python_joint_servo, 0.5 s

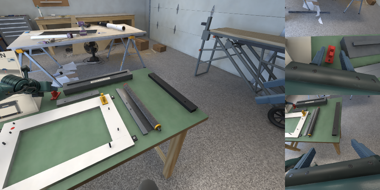R joints 14 65 21 111 -81 86 -23, 438 -364 225, 53 55 -65, 71 -70 -1, 110. L joints 69 64 -75 69 -116 36 26, 647 532 61, 75 15 -65, 20 -98 1, 45. Torso joints 368. Base. Head 2 38. Camera 116 3 449, 79 3 -61, 4 -100 0
right.servo_j([0.245, 1.137, 0.367, 1.930, -1.406, 1.500, -0.410])
right.gripper.move(0.110)
left.servo_j([1.200, 1.124, -1.302, 1.199, -2.027, 0.625, 0.450])
left.gripper.move(0.045)
torso.move(0.368)
base.move(0.000, 0.000, 0.000)
head.move(0.040, 0.658)

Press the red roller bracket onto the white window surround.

right.servo_j([0.246, 1.137, 0.365, 1.931, -1.407, 1.500, -0.409])
left.servo_j([1.187, 1.034, -1.354, 1.028, -1.908, 0.514, 0.297])
